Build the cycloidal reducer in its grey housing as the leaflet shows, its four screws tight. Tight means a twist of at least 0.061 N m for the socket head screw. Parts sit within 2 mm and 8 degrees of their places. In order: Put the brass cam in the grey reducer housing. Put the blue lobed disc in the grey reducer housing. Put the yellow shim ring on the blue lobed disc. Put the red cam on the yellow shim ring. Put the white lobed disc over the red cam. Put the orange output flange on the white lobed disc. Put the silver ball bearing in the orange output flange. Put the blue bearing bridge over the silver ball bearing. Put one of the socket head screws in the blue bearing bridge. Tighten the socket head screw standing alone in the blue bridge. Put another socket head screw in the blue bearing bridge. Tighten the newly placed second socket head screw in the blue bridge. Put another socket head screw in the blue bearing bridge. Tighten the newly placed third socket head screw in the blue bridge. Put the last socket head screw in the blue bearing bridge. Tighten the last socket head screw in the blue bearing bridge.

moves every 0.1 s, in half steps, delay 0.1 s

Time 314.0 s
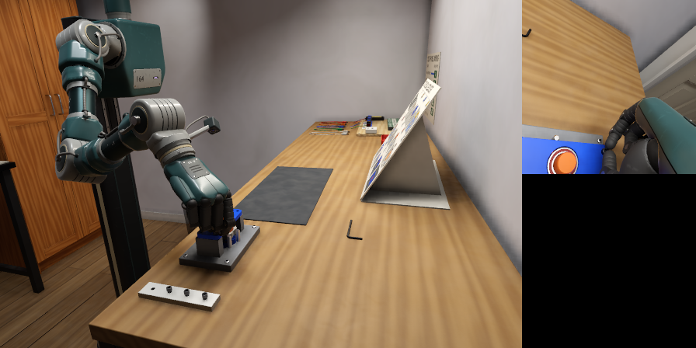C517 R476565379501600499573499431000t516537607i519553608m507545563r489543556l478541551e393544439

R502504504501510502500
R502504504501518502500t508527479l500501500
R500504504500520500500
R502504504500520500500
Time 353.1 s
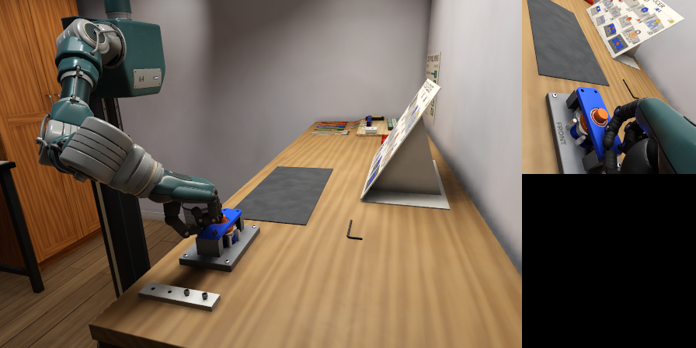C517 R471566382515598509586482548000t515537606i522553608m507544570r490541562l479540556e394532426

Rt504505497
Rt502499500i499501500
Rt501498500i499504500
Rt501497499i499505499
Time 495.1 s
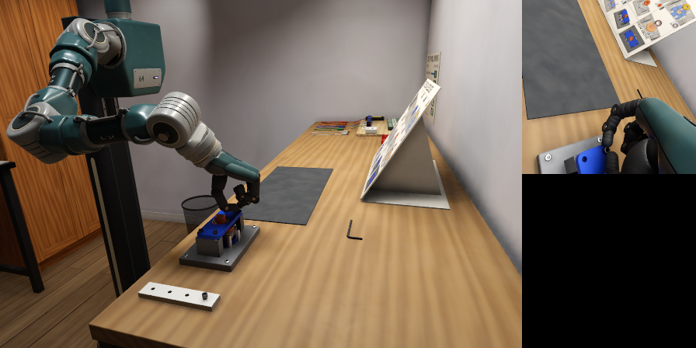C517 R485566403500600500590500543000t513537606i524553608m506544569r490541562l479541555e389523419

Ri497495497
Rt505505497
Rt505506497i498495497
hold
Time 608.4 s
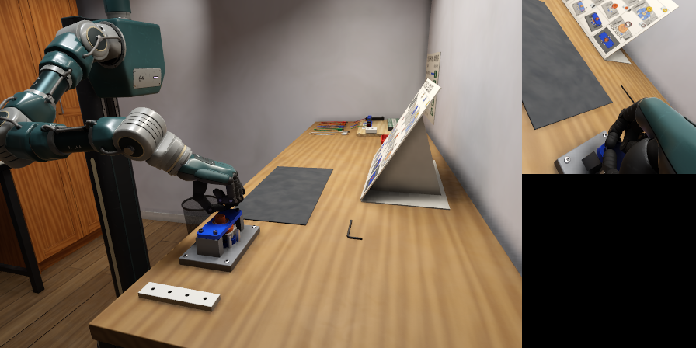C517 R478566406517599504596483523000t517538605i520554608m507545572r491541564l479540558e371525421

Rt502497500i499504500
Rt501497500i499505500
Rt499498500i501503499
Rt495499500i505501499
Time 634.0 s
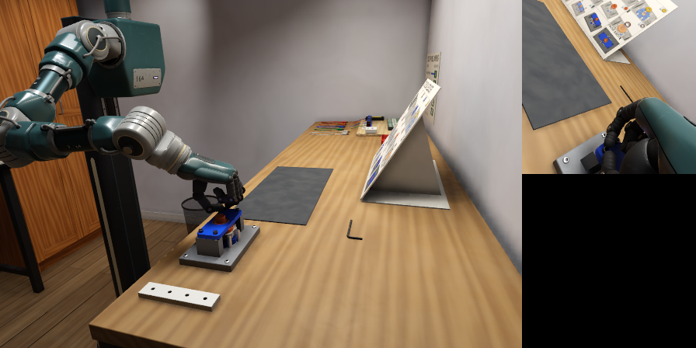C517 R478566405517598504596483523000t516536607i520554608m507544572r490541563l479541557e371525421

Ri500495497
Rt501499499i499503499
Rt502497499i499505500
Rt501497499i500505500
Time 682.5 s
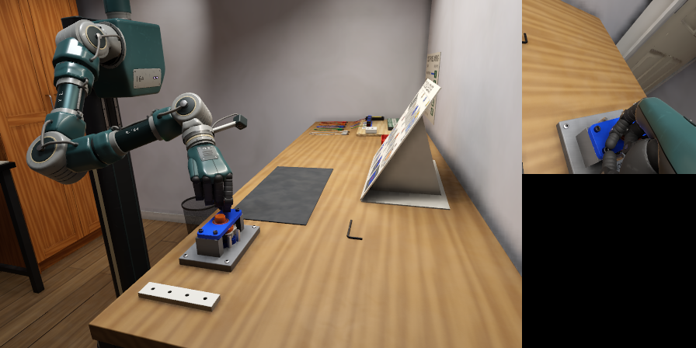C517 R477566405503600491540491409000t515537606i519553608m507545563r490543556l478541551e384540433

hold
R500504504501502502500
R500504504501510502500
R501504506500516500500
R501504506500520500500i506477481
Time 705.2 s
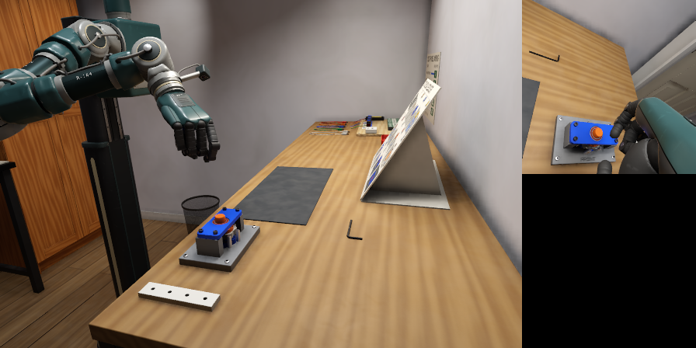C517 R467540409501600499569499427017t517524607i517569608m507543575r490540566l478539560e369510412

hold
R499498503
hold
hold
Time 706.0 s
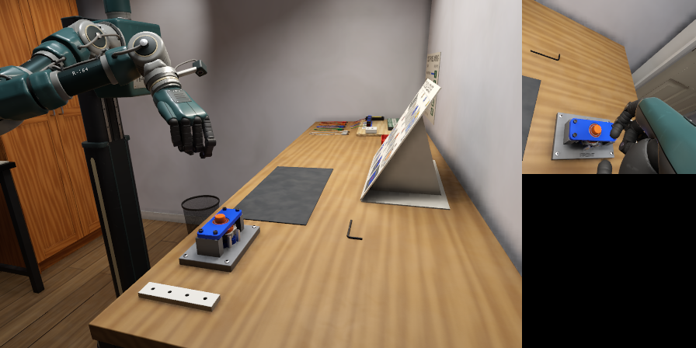C517 R466539410500600500569500427017t517524607i517569608m507543575r490540566l478539560e369508412

hold
hold
hold
hold
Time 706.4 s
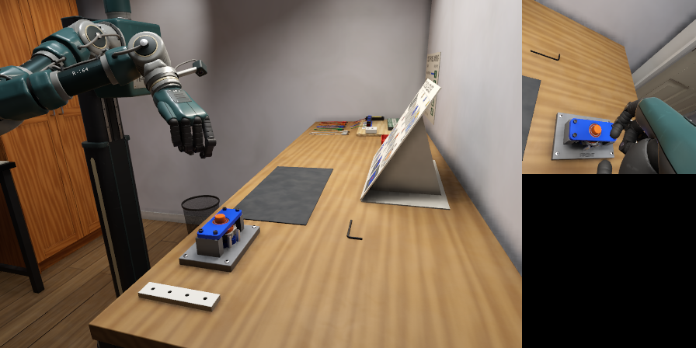C517 R466539410500600500569500427017t517524607i517569608m507543575r490540566l478539560e369508412

done
